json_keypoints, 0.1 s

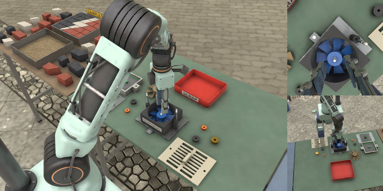R 466 48 97, 0 0 -100, -52 -85 0, 42. Base. Camera -88 -404 812, 52 52 -68, 67 -74 -6
{"arm": {"points": [466.0, 47.9, 216.9, 482.4, 74.9, 97.1, 449.9, 21.9, 96.8]}, "base": [0.0, 0.0, 0.000]}

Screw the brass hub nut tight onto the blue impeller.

{"arm": {"points": [468.6, 35.7, 260.9, 484.5, 62.2, 141.0, 451.0, 10.9, 140.8]}, "base": [0.0, -0.1, 0.000]}
